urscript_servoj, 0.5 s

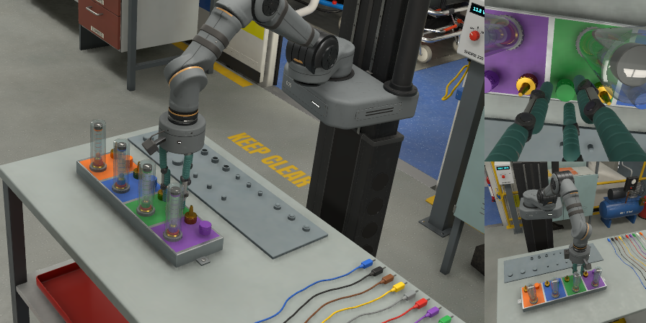R joints -37 19 47 87 -15 54 125, 595 219 70, 1 0 -100, 85 -52 1, 34. Torso joints 773. Base. Camera 1232 1496 990, -46 -74 -50, -87 48 9
servoj([-0.6397, 0.3378, 0.8158, 1.5168, -0.2557, 0.9378, 2.1775])
rq_move(187)
set_torso([0.773])
set_base([0.000, 0.000, 0.0000])

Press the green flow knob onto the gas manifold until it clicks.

servoj([-0.6379, 0.3257, 0.5680, 1.5862, -0.3186, 1.1602, 2.1153])
rq_move(115)
set_base([0.000, 0.000, 0.0002])
